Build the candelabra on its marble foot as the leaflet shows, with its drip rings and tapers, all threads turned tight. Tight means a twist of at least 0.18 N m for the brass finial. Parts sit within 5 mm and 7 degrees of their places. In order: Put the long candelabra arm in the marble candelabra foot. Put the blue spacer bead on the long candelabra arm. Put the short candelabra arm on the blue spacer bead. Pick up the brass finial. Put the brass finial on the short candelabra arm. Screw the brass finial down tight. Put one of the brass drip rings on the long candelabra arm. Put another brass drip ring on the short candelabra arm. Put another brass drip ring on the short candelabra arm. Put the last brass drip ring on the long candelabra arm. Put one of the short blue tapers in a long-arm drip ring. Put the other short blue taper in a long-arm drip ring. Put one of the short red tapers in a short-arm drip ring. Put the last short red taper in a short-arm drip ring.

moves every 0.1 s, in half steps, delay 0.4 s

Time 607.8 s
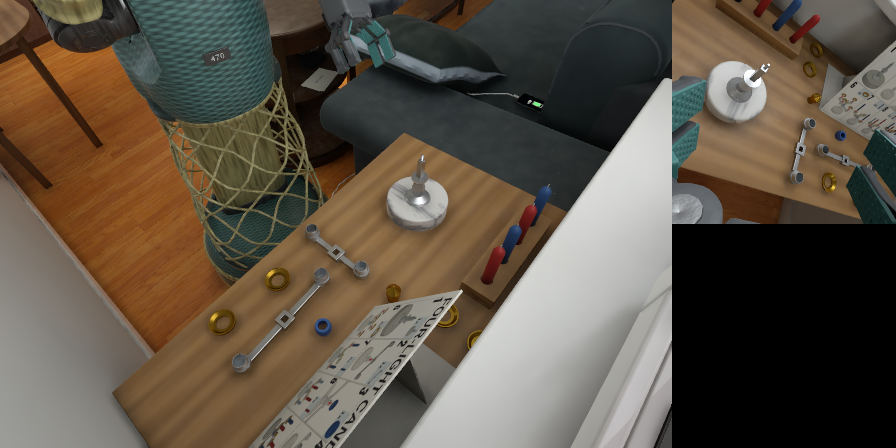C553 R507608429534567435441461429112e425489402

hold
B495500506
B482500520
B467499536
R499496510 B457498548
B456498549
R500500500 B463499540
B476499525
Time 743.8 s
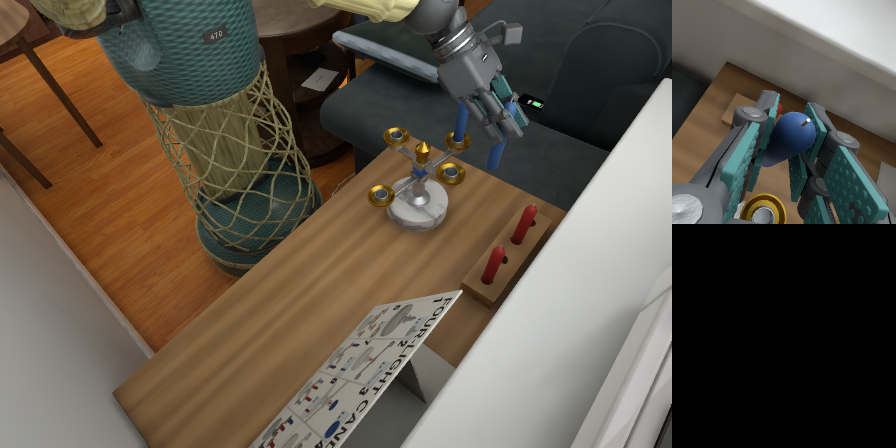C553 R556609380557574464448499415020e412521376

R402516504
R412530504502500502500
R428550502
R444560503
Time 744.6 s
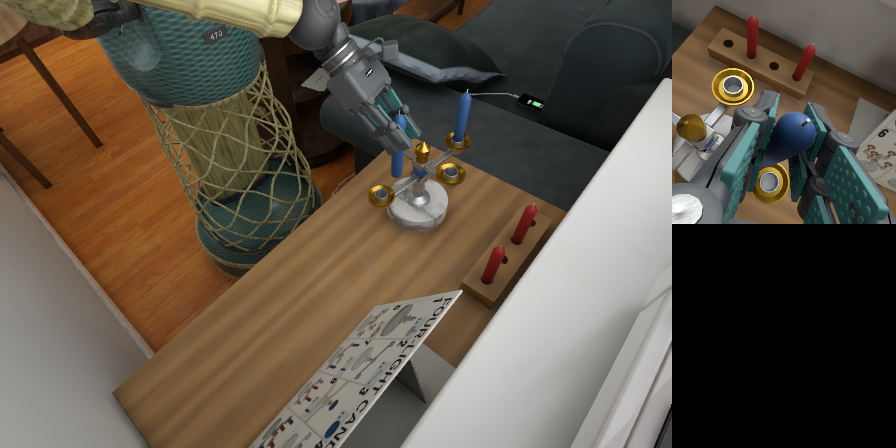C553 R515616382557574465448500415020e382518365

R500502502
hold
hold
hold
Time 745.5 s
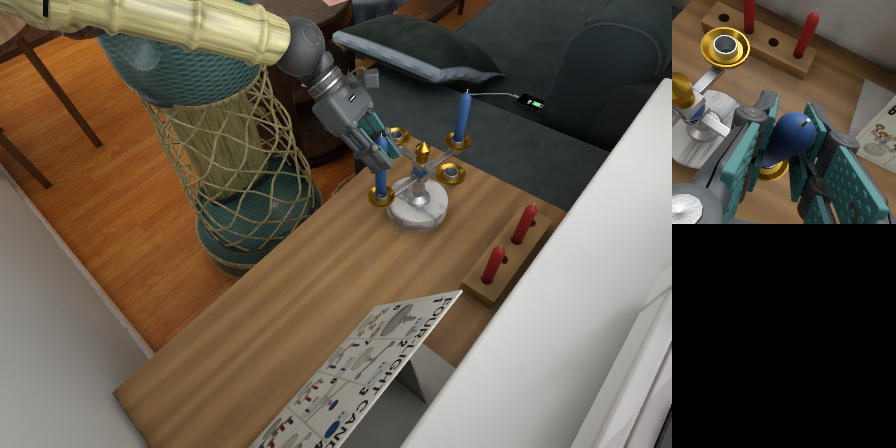C553 R511624382557575465448500415020e382522363

R500528500
R500526500
R500520500
hold
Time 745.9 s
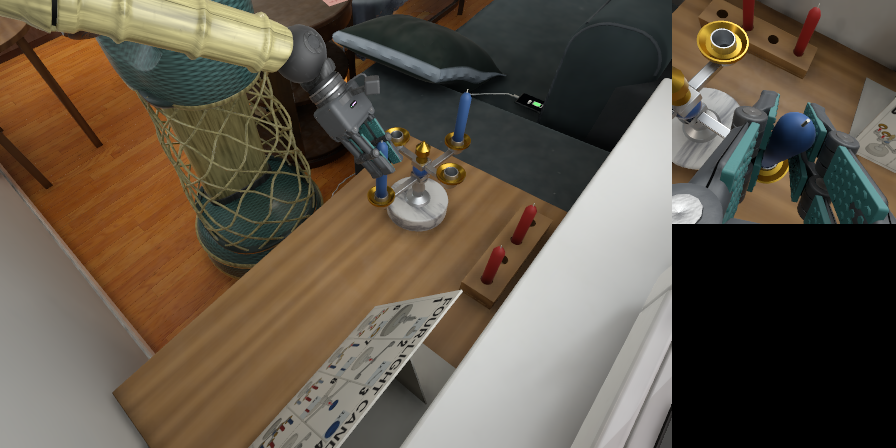C553 R511628381557574465448499415020e384525362

hold
R500508498500500500517
hold
hold
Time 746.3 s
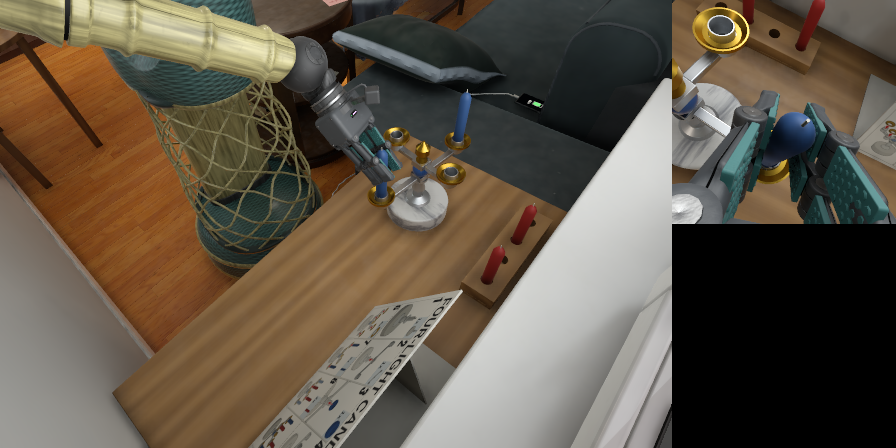C553 R511632381557574464448499415020e385527361

hold
R496490504
R493478507
R493468507
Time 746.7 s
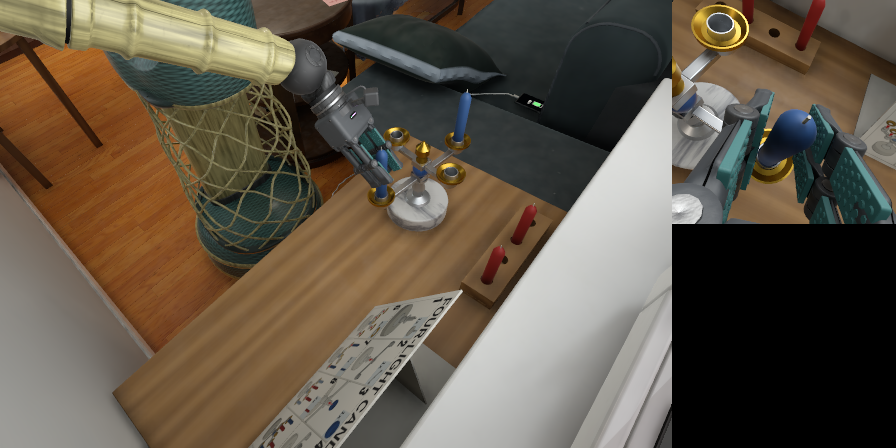C553 R511633381557574464448499415038e385528361

R496460502
R511464491
R532474475
R555484459500500502503
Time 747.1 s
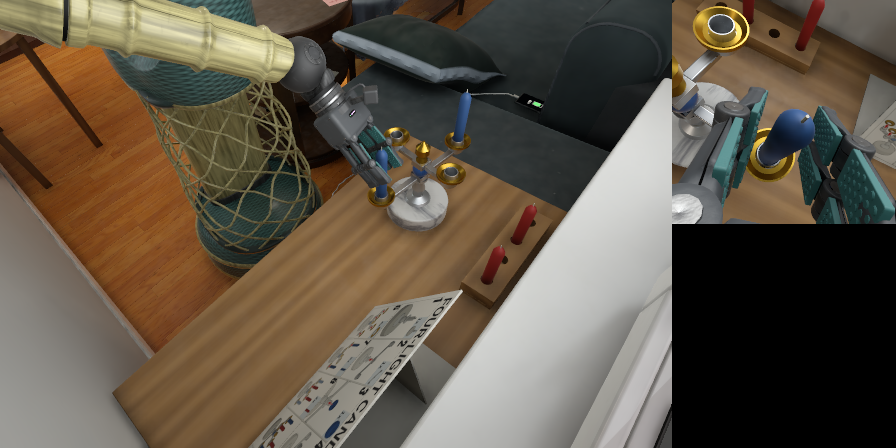C553 R510630382557574464448499415037e383525362

R570492448
R577498441500500500503
R581500439
R579502439500500498500
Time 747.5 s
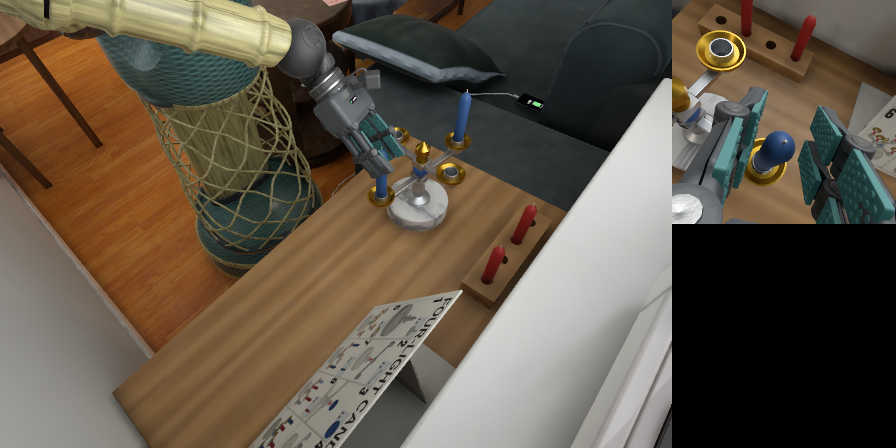C553 R514623379557574464448499415037e385521364

R577510441
R572524446
R566542450
R558556457500500498503
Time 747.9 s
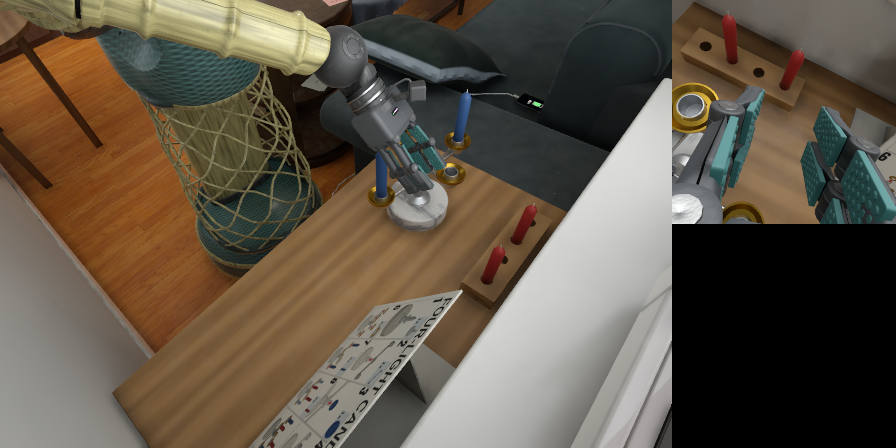C553 R532622366556575465448499415042e396525366

R549564462
R540562470
R528552479
R517534488
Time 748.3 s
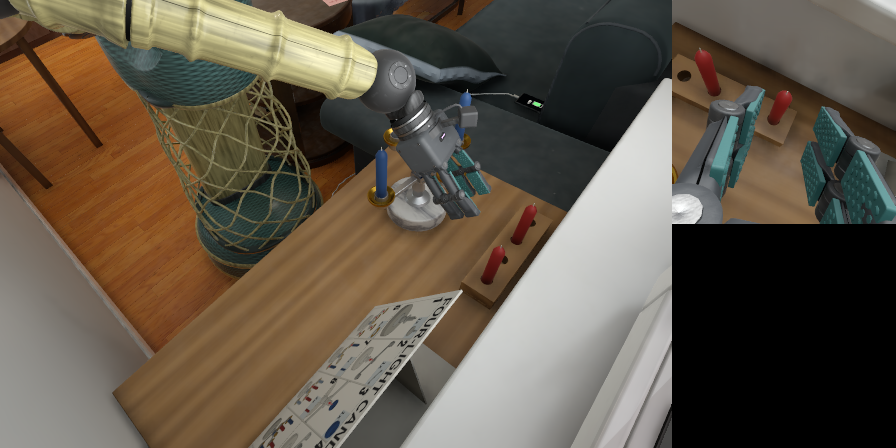C553 R547629355556575465448500415042e409535366

R506516495
hold
hold
hold
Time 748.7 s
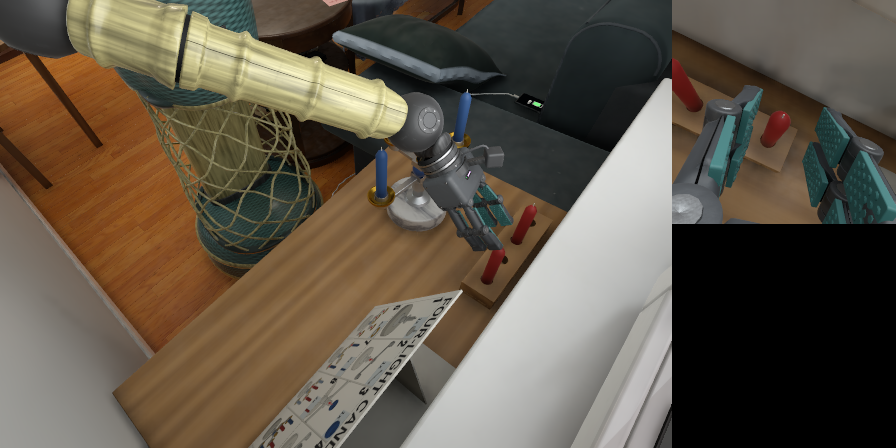C553 R555641349557575465448500415045e416545366

hold
R504512500
R508524497
R512538495500502500500
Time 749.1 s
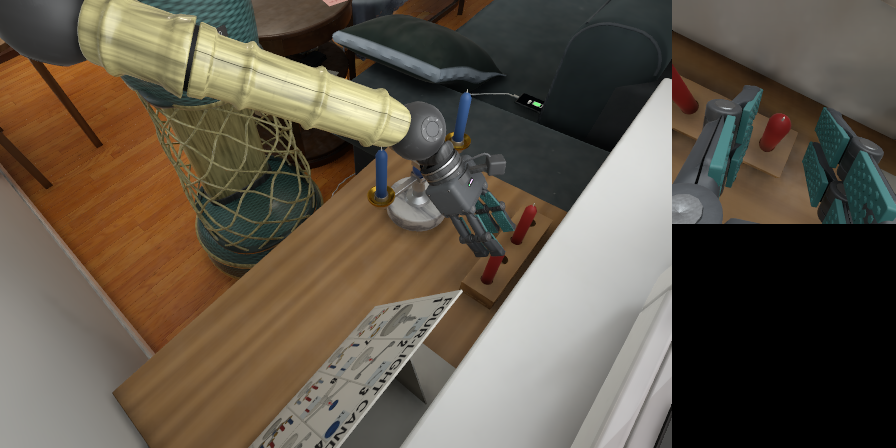C553 R555642348557574465448500415045e416545366

R512542495500502500497
R512542495
R512540495498500500496
R512538495
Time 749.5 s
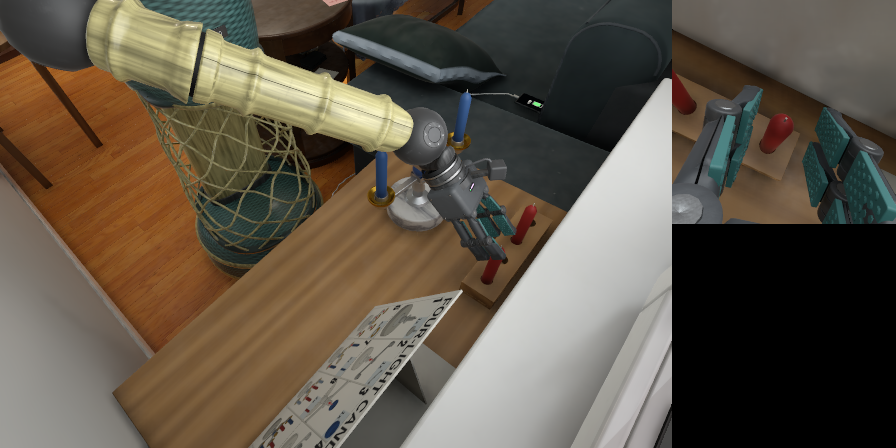C553 R557647348557574465447500415045e418548366

R509530493500500498497
R506524495
R504516496
R504508500
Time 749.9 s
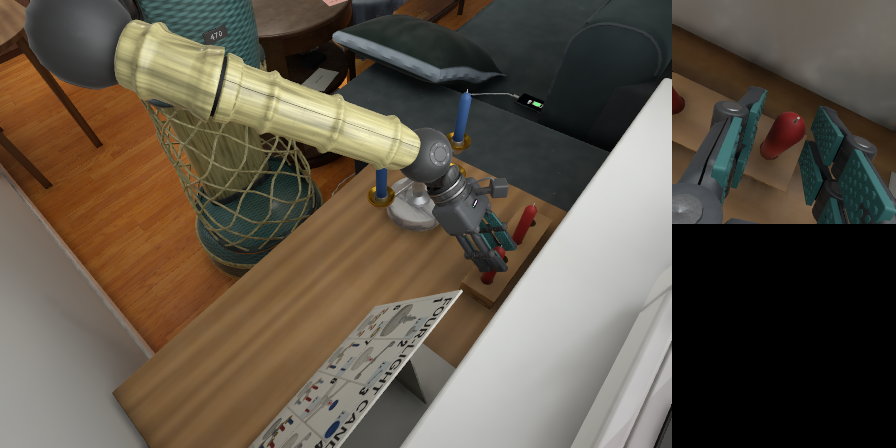C553 R560656346557574464447499415039e422555366

hold
hold
R498500500500500500476
hold
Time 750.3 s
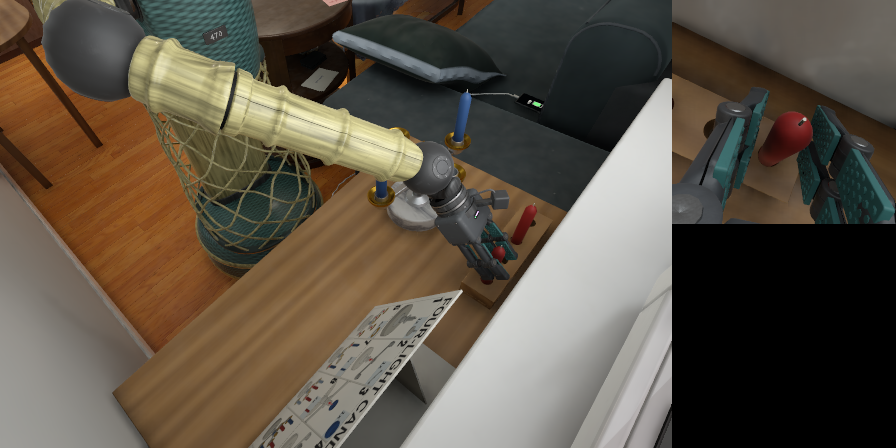C553 R561660345557574464447500415036e423558366

hold
hold
hold
hold
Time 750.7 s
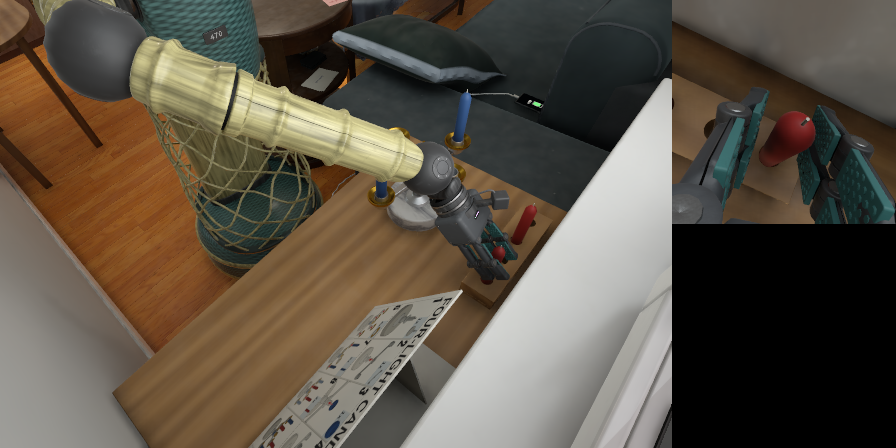C553 R561660345557574464447500415024e423558366

R500484500
R500468500
R500452500
R500442502
R499434506
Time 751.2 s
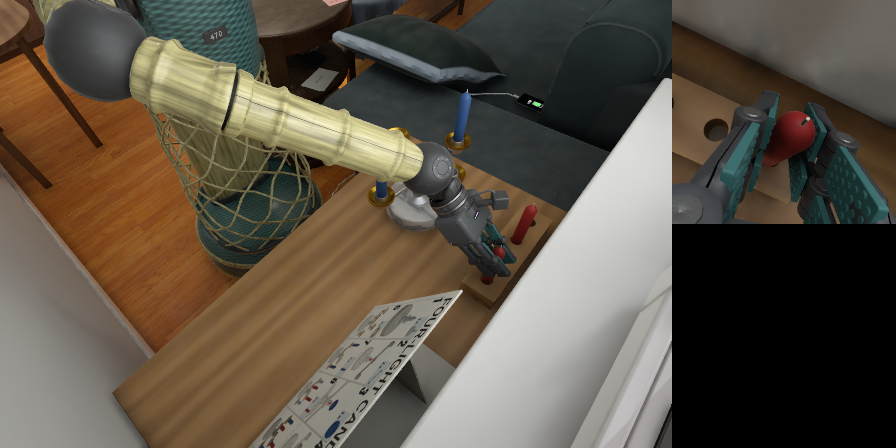C553 R561659345557574464447500415020e423558366

R495430514
R490424529
R486420541
R482418552
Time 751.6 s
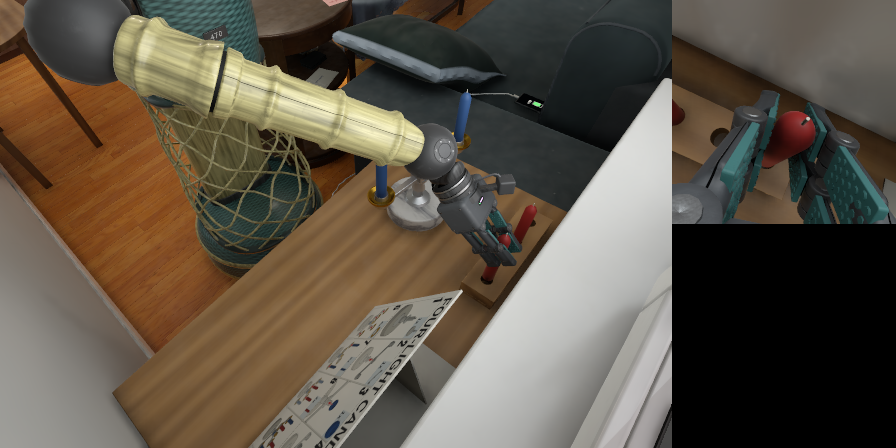C553 R561647346557574464447500415020e421550367

R479418558
R479416560
R479416560
R479418560502500502500
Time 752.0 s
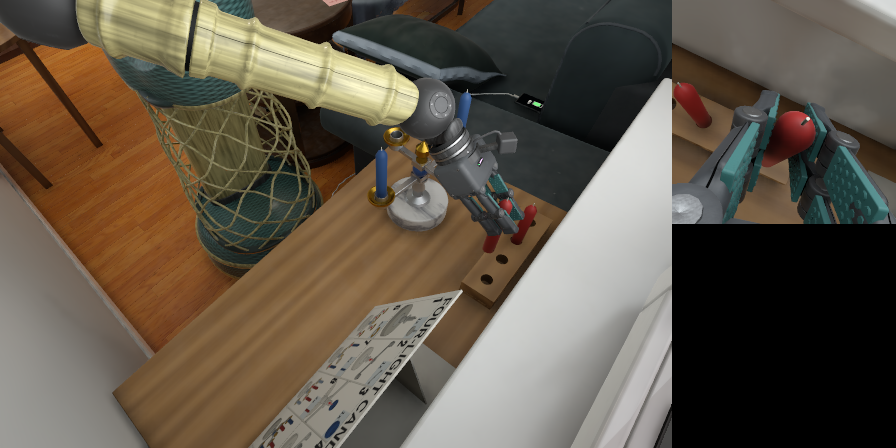C553 R557630354557573464447500415020e415538369

R479424560
R479448560
R481480560
R483516556
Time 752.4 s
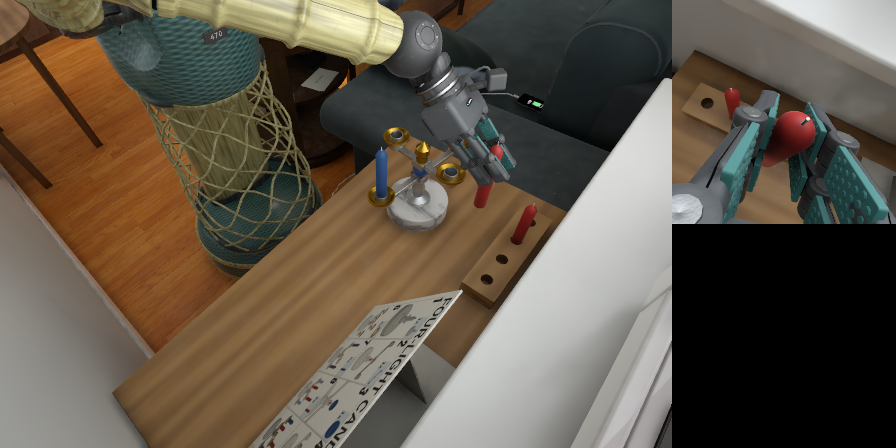C553 R553614366557574464447500415020e411527371

R484542550
R487548537
R492538523
R495520510
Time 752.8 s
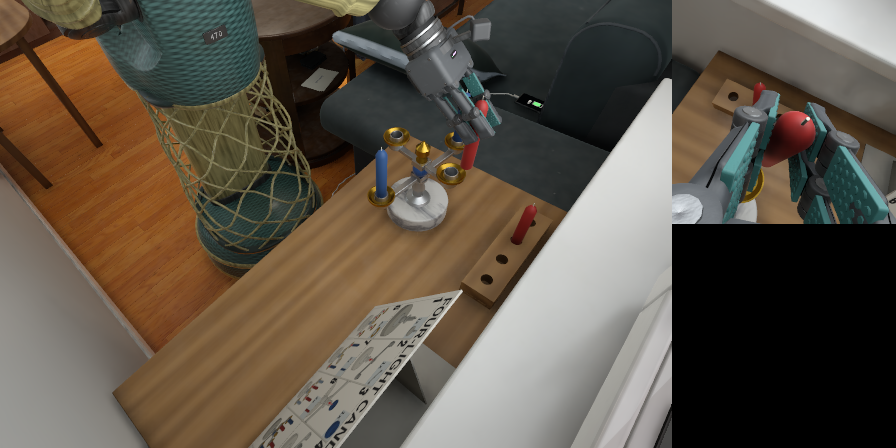C553 R547607380557574464447500415020e407517376

hold
hold
R500500500
hold
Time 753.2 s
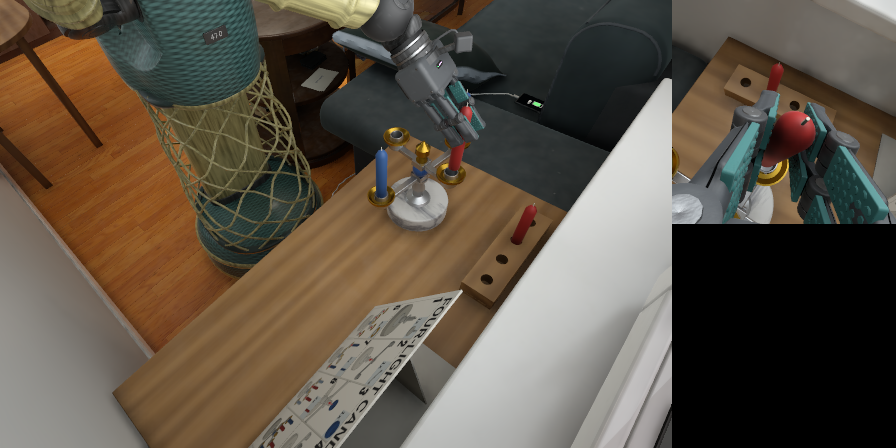C553 R545615386557574465447500415020e409519376

hold
R500504500
R498510500498500500500
R498520500
R498526500
R500530500
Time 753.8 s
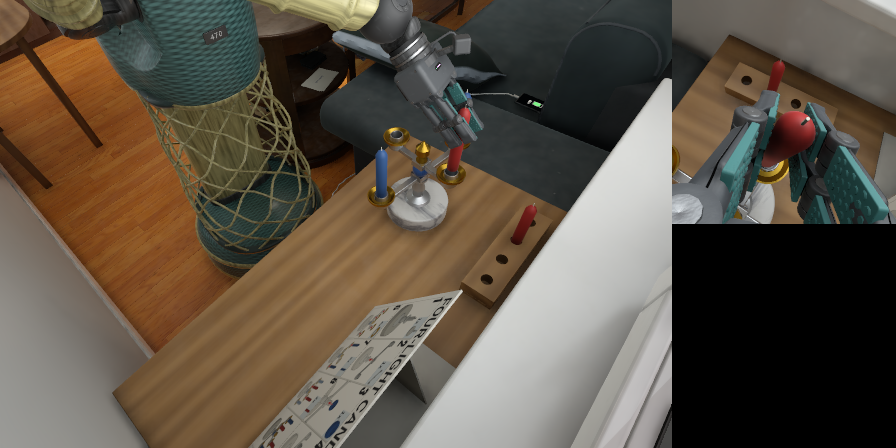C553 R545615386557574465447500415020e409519375

R500532500
R500528500500500502500
R500520502
R500512502
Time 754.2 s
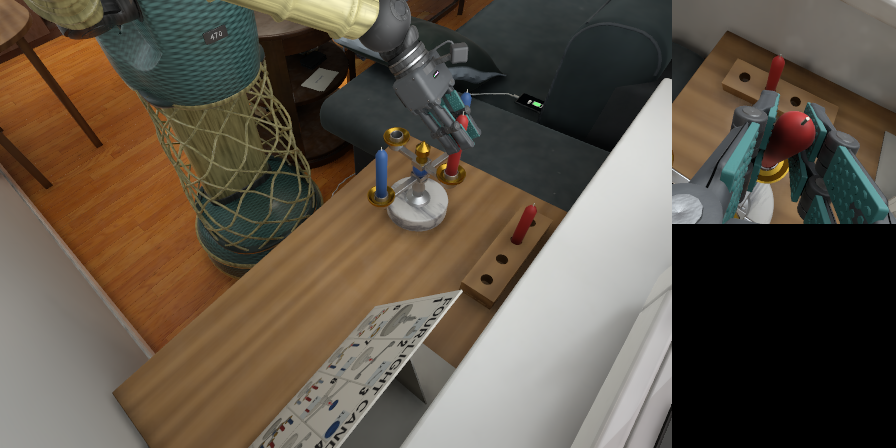C553 R545620385557574464447499415020e411522375

hold
hold
R500510500502500502517
hold
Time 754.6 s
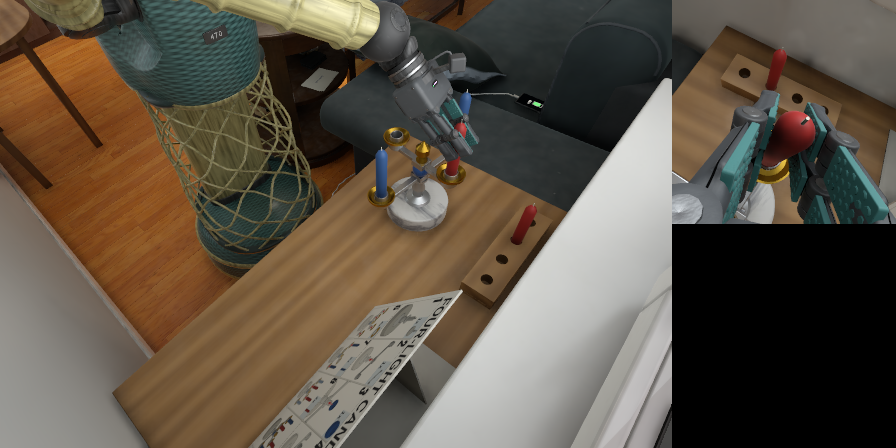C553 R545622385557574464447499415020e412523374

hold
R502500502
R498490504
R493478507
R489462507498498500500
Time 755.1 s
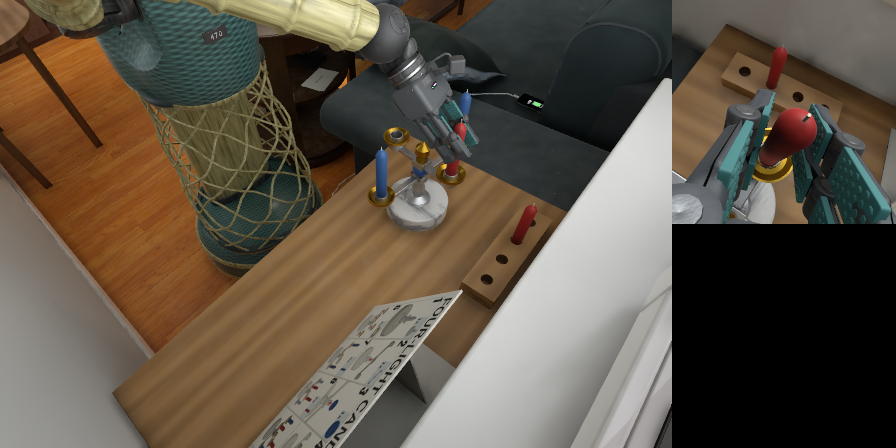C553 R545624385557574464447499415038e412524374

R491448507498494498500
R504438498500488496503
R523434482498480496500
R542438470498472496500
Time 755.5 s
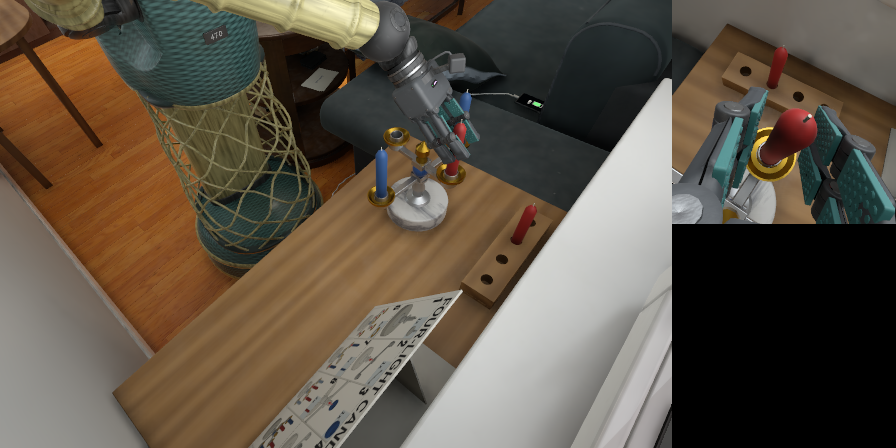C553 R544621386557574464447499415037e410521375

R557450463497468494500
R566466454499466492500
R572482448499464490500
R570502448499464490503
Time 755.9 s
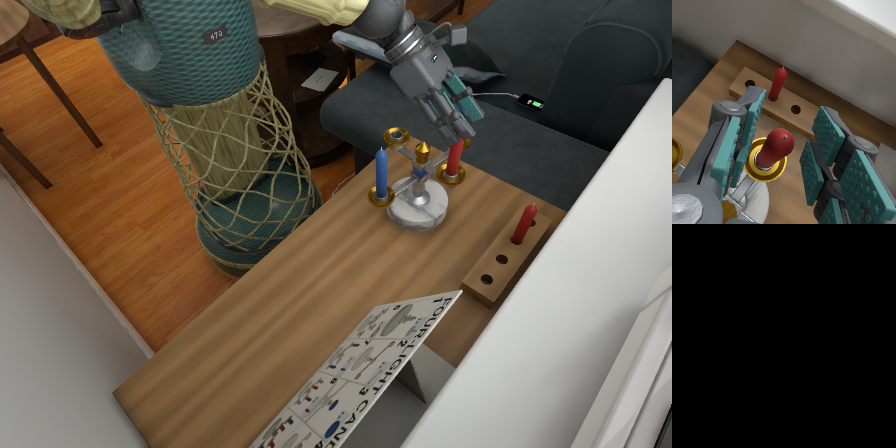C553 R546607384562572470458499409040e404517374

R562522456499468492500
R547550466499474492500
R530576479499478494500
R515594489499482494500
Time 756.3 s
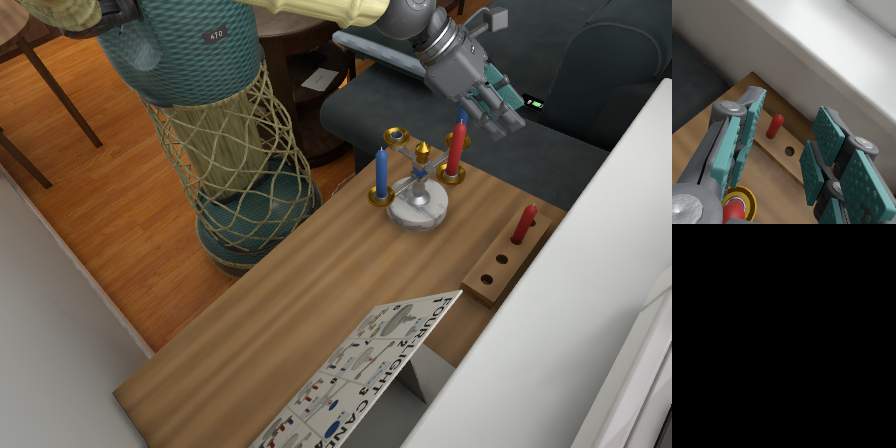C553 R561601375572569487482499402041e406530368

R509602493499484494500
R508604495500486496503
R510600497502488496503
R510588499502490498500
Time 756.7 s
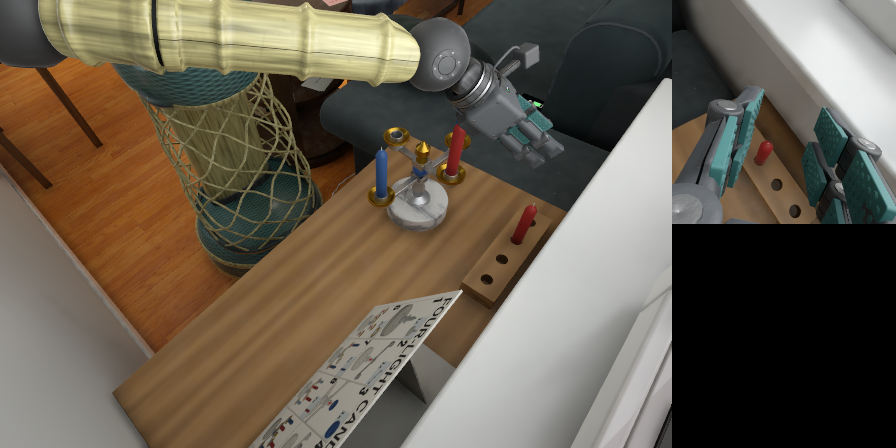C553 R570613368575566501502500400043e410552361

R510566499500492498500
R508540501
R504518502
hold
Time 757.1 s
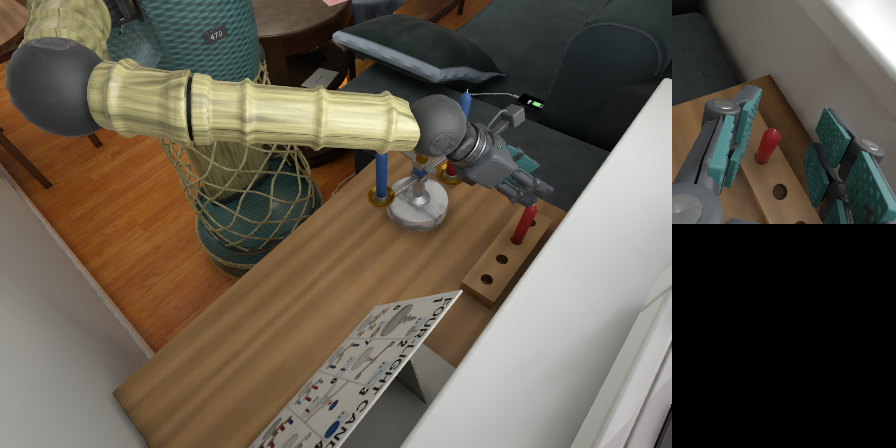C553 R572635367577564509512500401046e412572357

hold
hold
hold
R506510501
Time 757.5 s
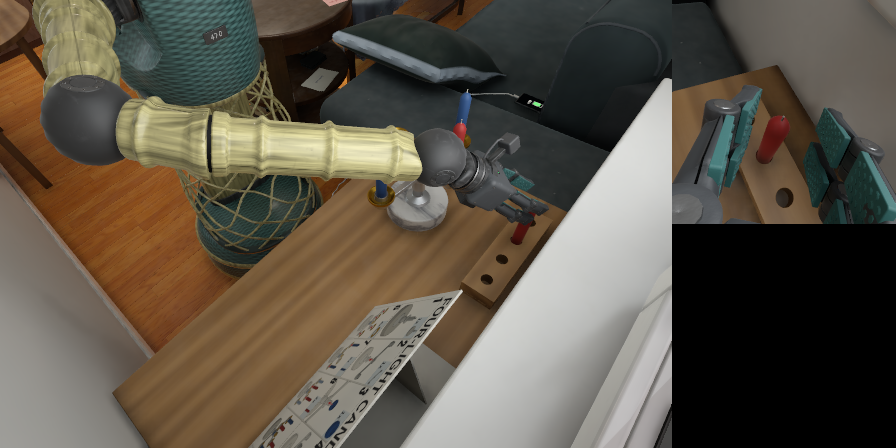C553 R574643367577563511514500401046e413577357

R510524503
R516536505
R518540502500500498496
R516542505
R516540503500500500495
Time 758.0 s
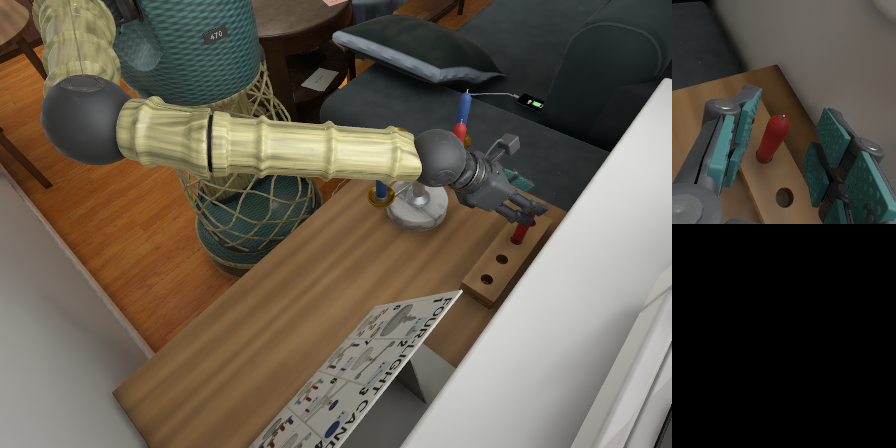C553 R574644367577563511514500401046e414579358

R514534503
R512530503
R510524503500500500497
R508518501
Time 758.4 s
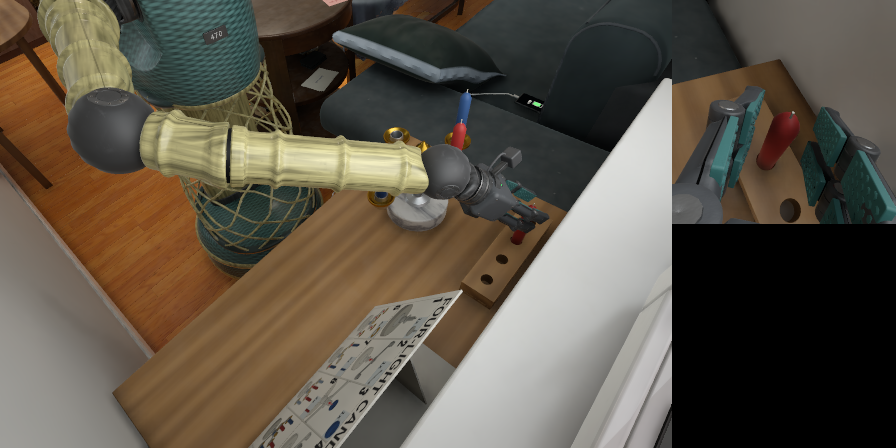C553 R578652368577563511514500401042e417584359

R504508500
hold
R500498500500500500476
R500498500
